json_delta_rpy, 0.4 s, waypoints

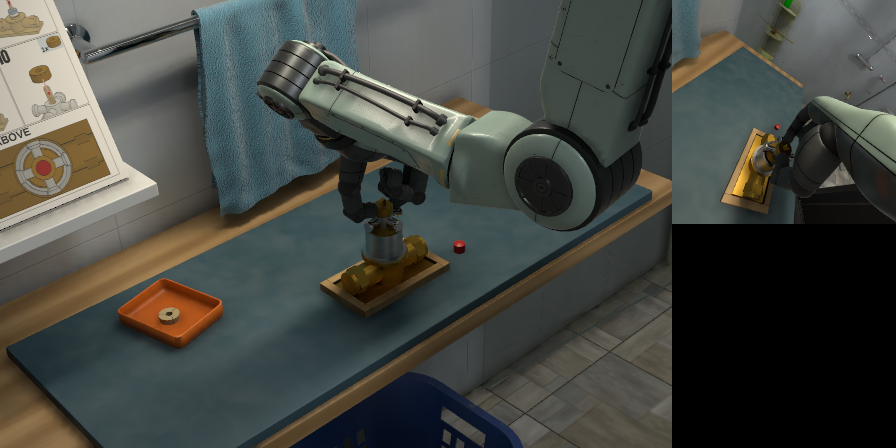R 442 -198 121, 0 0 -100, -47 -88 0, 11, tips 22 35 128, 24 76 131, 8 54 76, -13 52 67. Camera -98 792 814, 45 -72 -53, -87 -50 -6

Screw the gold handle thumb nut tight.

{"arm": {"position": {"x": -0.1, "y": -0.5, "z": -0.1}, "rotation": {"roll": 0.1, "pitch": 0.1, "yaw": 18.7}, "grip": 0.17, "thumb": {"thumb_x": 0.1, "thumb_y": -7.6, "thumb_z": 0.1}, "index": {"index_x": -1.0, "index_y": 8.5, "index_z": 0.1}, "middle": {"middle_x": 0.0, "middle_y": -1.0, "middle_z": 3.0}, "ring": {"ring_x": 0.0, "ring_y": -1.0, "ring_z": 3.0}}}
